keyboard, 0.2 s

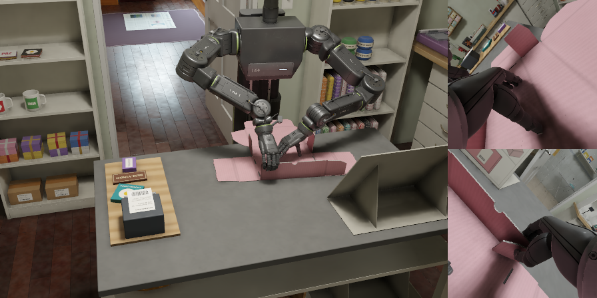R 182 916 1393, 0 100 0, 32 0 -95, 16, tips 13 29 102, 17 59 104, 3 57 104, -10 59 103, -23 61 92. L 261 961 1530, -2 100 -1, 98 2 22, 81, tips 13 11 103, 18 -89 104, 4 -89 105, -10 -90 102, -23 -88 86. Base. Camera 975, 1 52 85, 100 -1 0

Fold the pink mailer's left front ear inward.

R> d3 r1 s4 e1 x15 thumb 0 3 -1 index 0 -5 -2 middle 0 -4 -1 ring 0 -4 0 little 0 -4 0
